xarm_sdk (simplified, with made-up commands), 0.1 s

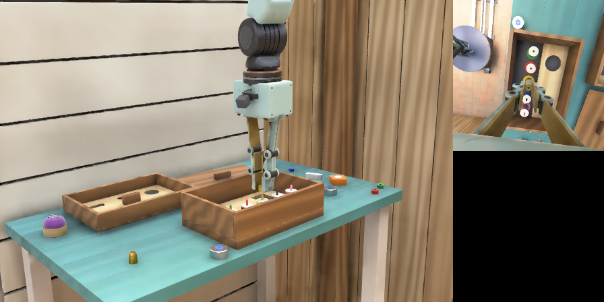R 366 -592 111, 0 0 -100, 67 -74 0, 19. Base. Camera 442 604 484, 1 -97 -24, -100 0 -2
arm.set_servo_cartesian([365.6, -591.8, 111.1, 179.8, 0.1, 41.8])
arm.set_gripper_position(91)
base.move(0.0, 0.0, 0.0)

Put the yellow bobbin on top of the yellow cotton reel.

arm.set_servo_cartesian([365.4, -592.9, 103.2, 179.8, 0.1, 41.8])
arm.set_gripper_position(74)
base.move(0.1, 0.1, 0.0)
